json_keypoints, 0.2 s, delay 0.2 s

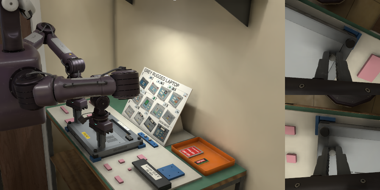R 356 -75 843, 0 0 -100, -27 96 0, 12. L 334 206 843, 0 0 -100, -40 91 0, 12. Base. Camera -70 -1274 1564, 43 83 -36, 89 -46 1
{"right": {"points": [355.9, -74.7, 962.7, 360.3, -89.9, 842.7, 351.7, -59.4, 842.7]}, "left": {"points": [334.2, 206.0, 963.3, 327.9, 220.7, 843.3, 340.7, 191.7, 843.3]}, "base": [0.0, 0.0, 0.000]}

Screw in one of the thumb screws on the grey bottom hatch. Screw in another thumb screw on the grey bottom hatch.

{"right": {"points": [356.1, -75.4, 963.3, 362.1, -96.1, 843.3, 350.2, -54.7, 843.3]}, "left": {"points": [334.4, 206.5, 963.6, 325.7, 226.2, 843.6, 343.0, 187.1, 843.6]}, "base": [0.0, -0.1, 0.000]}
